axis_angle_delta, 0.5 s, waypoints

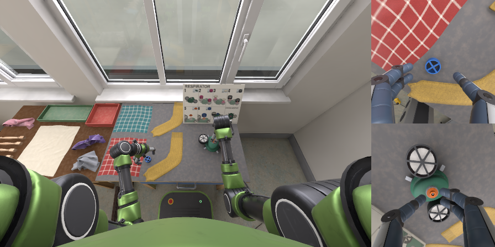R 488 -194 851, -14 8 -99, -86 48 16, 27, tips 0 -23 145, 12 21 146, -12 21 147. L 371 248 818, 0 0 -100, 57 -82 0, 79, tips 0 49 145, 12 -47 147, -12 -47 147. Base. Head 0 57. Camera 102 0 1633, 54 0 -84, 0 -100 0

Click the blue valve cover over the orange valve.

right position: -0.3 -0.3 0.2; rotation: -0.49 -0.82 -0.29 4.1; gripper: 2.6; thumb: 0.0 0.0 0.0; index: 0.0 -0.1 0.0; middle: 0.0 0.0 0.0
left position: 0.0 0.0 0.0; gripper: 7.9; thumb: 0.0 -0.1 0.0; index: 0.0 -0.1 0.0; middle: 0.0 0.0 0.0
base: 0.0 0.0 0.0
